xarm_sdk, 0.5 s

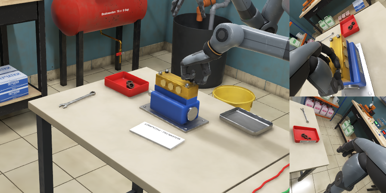R 479 -174 263, 0 0 -100, 100 0 0, 96, tips 17 -13 122, 29 106 123, 6 107 125, -18 107 121. L 478 256 144, -1 0 -100, -91 42 1, 2, tips 17 -32 107, 25 -57 109, 6 -44 70, -13 -41 63. Base. Camera 634 1745 787, 0 -90 -43, -100 -3 5
right.set_servo_cartesian([479.1, -174.3, 263.3, 180.0, 0.0, 90.0])
right.set_gripper_position(850)
right.move_thumb(16.9, -12.7, 121.9)
right.move_index(29.1, 106.0, 123.5)
right.move_middle(5.6, 107.0, 124.6)
right.move_ring(-18.0, 106.8, 121.1)
left.set_servo_cartesian([478.3, 256.4, 144.0, 179.4, -0.2, -114.9])
left.set_gripper_position(16)
left.move_thumb(16.6, -32.3, 107.0)
left.move_index(24.9, -57.2, 108.9)
left.move_middle(5.6, -44.1, 69.9)
left.move_ring(-13.2, -40.6, 62.7)
base.move(0.0, 0.0, 0.0)

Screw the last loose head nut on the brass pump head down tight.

right.set_servo_cartesian([479.9, -174.5, 262.9, 180.0, 0.0, 90.0])
left.set_servo_cartesian([480.1, 254.5, 142.5, 179.9, -0.7, -170.2])
left.set_gripper_position(0)
left.move_thumb(16.8, -33.9, 106.3)
left.move_index(24.8, -55.6, 107.9)
left.move_middle(5.6, -44.1, 68.8)
left.move_ring(-13.3, -41.5, 60.6)
base.move(-0.1, 0.1, 0.0)
